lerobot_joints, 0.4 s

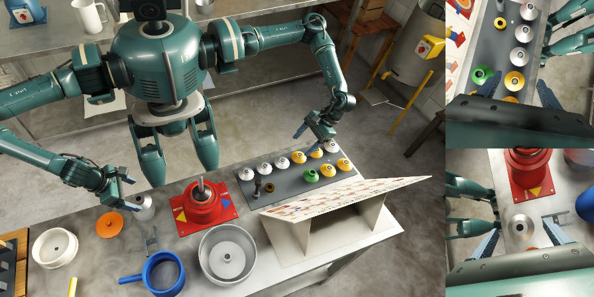R joints 109 73 -124 126 -73 51 -48, 347 -201 120, 1 49 -87, 100 0 0, 92. L joints 62 93 -80 102 -61 71 -91, 335 412 92, -1 -49 -87, -100 0 1, 74. Torso joints 415. Base. Camera 844 -93 926, -57 21 -80, 35 94 1
{"right_j1.pos": 108.7, "right_j2.pos": 72.6, "right_j3.pos": -124.4, "right_j4.pos": 126.2, "right_j5.pos": -73.1, "right_j6.pos": 51.1, "right_j7.pos": -47.8, "right_grip.pos": 83, "left_j1.pos": 61.9, "left_j2.pos": 93.4, "left_j3.pos": -80.0, "left_j4.pos": 101.9, "left_j5.pos": -60.9, "left_j6.pos": 70.6, "left_j7.pos": -91.0, "left_grip.pos": 67, "t1.pos": 415.0, "forward.pos": 0.0, "left.pos": 0.0, "turn_left.pos": 0.0}

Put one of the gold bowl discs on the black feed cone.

{"right_j1.pos": 108.7, "right_j2.pos": 72.6, "right_j3.pos": -124.4, "right_j4.pos": 126.2, "right_j5.pos": -73.1, "right_j6.pos": 51.1, "right_j7.pos": -47.8, "right_grip.pos": 83, "left_j1.pos": 61.0, "left_j2.pos": 92.2, "left_j3.pos": -80.6, "left_j4.pos": 100.7, "left_j5.pos": -61.1, "left_j6.pos": 69.6, "left_j7.pos": -92.3, "left_grip.pos": 63, "t1.pos": 414.9, "forward.pos": -0.1, "left.pos": 0.0, "turn_left.pos": 0.0}
